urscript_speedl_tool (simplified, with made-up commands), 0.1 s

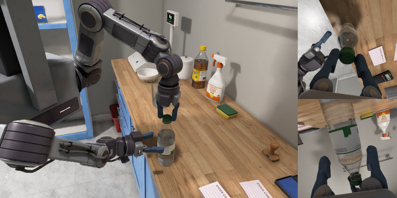R 24 500 563, 89 21 40, -41 0 91, 72. L 63 395 581, 1 100 0, 93 -1 -37, 30. Base. Camera 618, 0 50 87, 100 0 0

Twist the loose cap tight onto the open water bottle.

right: speedl(in_tool([-0.005, 0.002, 0.003, 0.00, 0.00, 0.00]), a=5)
right: rq_move(0)
left: speedl(in_tool([0.000, 0.000, 0.000, 0.00, 0.00, 0.00]), a=5)
left: rq_move(254)
set_base([0.000, 0.000, 0.00])
